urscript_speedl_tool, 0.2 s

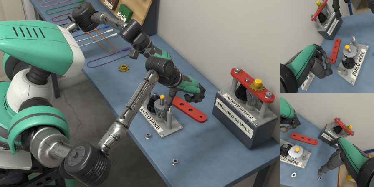R 145 827 867, 0 100 0, 90 0 43, 96, tips 15 -12 123, 23 106 124, 6 107 125, -10 40 66, -22 39 60. L 80 874 1041, 2 100 -1, -100 2 8, 12, tips 17 -27 107, 17 -65 108, 6 -45 64, -10 -42 58, -22 -41 52. Base. Camera 1001, 0 67 74, 100 -1 0

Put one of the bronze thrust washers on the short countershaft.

speedl(in_tool([0.000, 0.000, 0.000, 0.00, 0.00, 0.00]), a=5) # right
rq_move(0) # right
set_thumb([0.000, 0.000, 0.000]) # right
set_index([0.000, 0.000, 0.000]) # right
set_middle([0.000, 0.000, 0.000]) # right
set_ring([0.000, 0.000, 0.000]) # right
set_little([0.000, 0.000, 0.000]) # right
speedl(in_tool([0.158, 0.041, -0.016, 0.00, -0.01, 0.24]), a=5) # left
rq_move(255) # left
set_thumb([0.000, 0.000, 0.000]) # left
set_index([0.000, 0.000, 0.000]) # left
set_middle([0.000, 0.000, 0.000]) # left
set_ring([0.000, 0.000, 0.000]) # left
set_little([0.000, 0.000, 0.000]) # left
set_base([0.000, 0.000, 0.00])
